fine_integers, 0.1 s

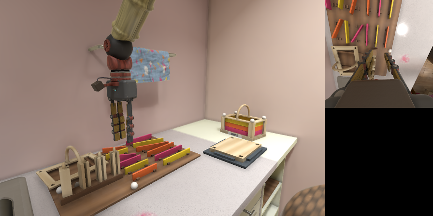R 619 87 163, -1 -1 -100, -96 -26 1, 38. Base. Camera 115 313 351, 78 -60 -18, -61 -79 -1
61910,8701,16341,24866,-19013,3,3771,0,0,0

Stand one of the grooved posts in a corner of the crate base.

63388,11235,15441,23737,-20563,18,3771,5,-1,0
